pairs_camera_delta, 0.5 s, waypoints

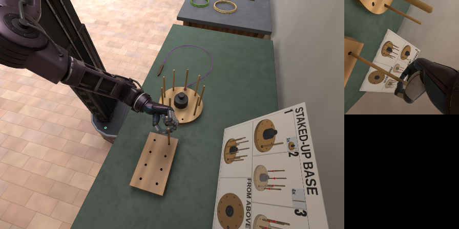R -6 60 500, 31 93 -20, 95 -30 12, 0, tips 15 29 90, 16 45 92, 5 37 55, -8 35 49, -18 34 45. Base. Camera 628, 1 -52 -86

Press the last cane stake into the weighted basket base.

position x=+0 y=+5 z=+11 thumb thumb_x=+1 thumb_y=+3 thumb_z=-1 index index_x=+1 index_y=-3 index_z=-2 middle middle_x=+0 middle_y=+0 middle_z=+0 ring ring_x=+0 ring_y=+0 ring_z=+0 little little_x=+0 little_y=+0 little_z=+0 | base forward=+0 left=+0 turn_left=+0.0
